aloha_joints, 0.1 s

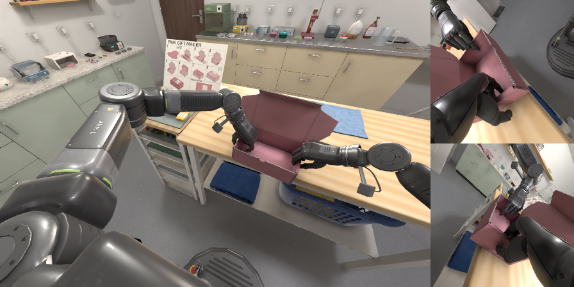R joints 66 48 -67 97 104 -49 -52, 497 -101 898, 18 26 -95, 11 95 28, 2, tips 15 36 123, 16 55 124, 6 50 66, -10 43 56, -22 42 51. L joints 93 35 -101 84 108 -57 -56, 524 115 873, 17 17 -97, 9 98 19, 29, tips 15 -16 124, 15 -77 125, 6 -44 75, -10 -40 66, -22 -39 60. Torso joints 266. Base. Head 24 44. Camera 94 33 1355, 61 29 -73, 41 -91 -3
[1.630, 0.605, -1.755, 1.461, 1.881, -0.992, -0.986, 0.30, 0.015, -0.016, 0.124, 0.015, -0.077, 0.125, 0.006, -0.044, 0.075, -0.010, -0.040, 0.066, -0.022, -0.039, 0.060, 1.147, 0.830, -1.166, 1.692, 1.819, -0.852, -0.901, 0.02, 0.015, 0.036, 0.123, 0.016, 0.055, 0.124, 0.006, 0.050, 0.066, -0.010, 0.043, 0.056, -0.022, 0.042, 0.051, 0.266, 0.000, 0.000, 0.000, 0.420, 0.769]

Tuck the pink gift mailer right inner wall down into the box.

[1.627, 0.599, -1.767, 1.455, 1.873, -1.000, -0.986, 0.30, 0.015, -0.016, 0.124, 0.016, -0.076, 0.126, 0.006, -0.044, 0.075, -0.010, -0.040, 0.065, -0.022, -0.039, 0.060, 1.129, 0.824, -1.173, 1.674, 1.820, -0.847, -0.921, 0.00, 0.016, 0.051, 0.118, 0.019, 0.041, 0.118, 0.006, 0.048, 0.067, -0.010, 0.043, 0.056, -0.022, 0.042, 0.051, 0.265, 0.000, 0.000, 0.000, 0.420, 0.769]
